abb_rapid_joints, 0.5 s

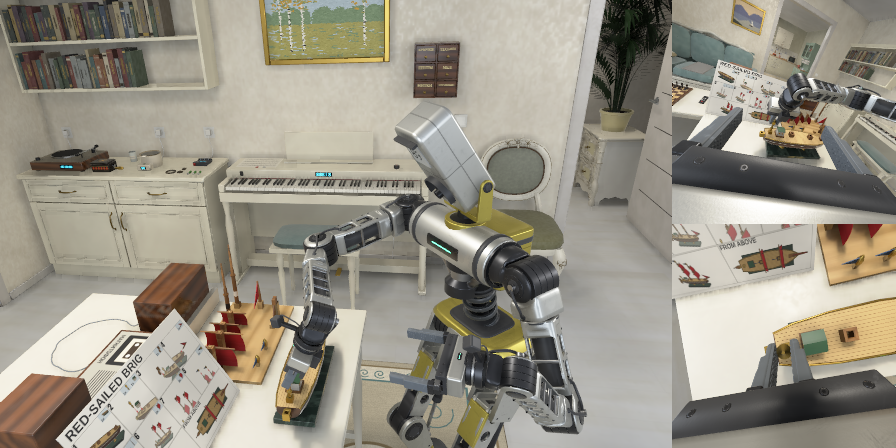R joints 81 4 -88 72 -123 95 104, 542 -20 926, 33 -26 -91, -60 -80 1, 18. L joints -3 24 33 136 -84 73 -26, 374 218 1103, 62 -78 -7, -77 -62 13, 110. Torso joints 420. Base. Camera 808 814 1725, -40 -81 -42, -89 46 -4
T_ROB_R: MoveAbsJ [81.0,4.3,-88.5,71.9,-123.0,94.8,103.8], vmax, fine, tool0;
T_ROB_R: g_MoveTo 18.1;
T_ROB_L: MoveAbsJ [-2.9,23.6,32.6,135.5,-83.7,73.3,-26.2], vmax, fine, tool0;
T_ROB_L: g_MoveTo 110.0;
Set_torso [420.2];
Set_base [0.0,0.0,0.0];

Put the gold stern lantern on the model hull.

T_ROB_R: MoveAbsJ [79.3,4.0,-89.5,70.7,-124.2,92.9,104.0], vmax, fine, tool0;
T_ROB_R: g_MoveTo 0.0;
T_ROB_L: MoveAbsJ [-2.8,23.6,32.5,135.5,-83.8,73.3,-26.2], vmax, fine, tool0;
Set_base [-0.1,0.0,0.0];
